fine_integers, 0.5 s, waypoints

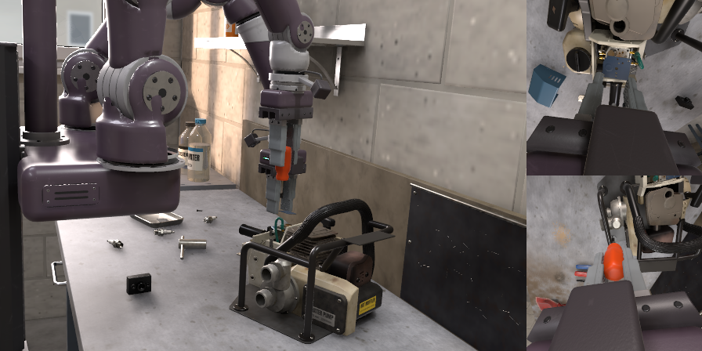R 343 -118 1213, 0 0 -100, 93 36 0, 25. L 423 32 1079, -1 1 -100, -96 -26 1, 31. Base. Camera -171 -1049 1394, 44 87 -20, 89 -44 5
34295,-11760,121292,17700,25921,14,2523,42316,3188,107930,24959,-19057,-158,3091,0,0,0

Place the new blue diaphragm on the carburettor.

34311,-11734,121301,17701,25923,20,0,42249,2985,105931,25158,-18812,-52,3003,-7,34,2
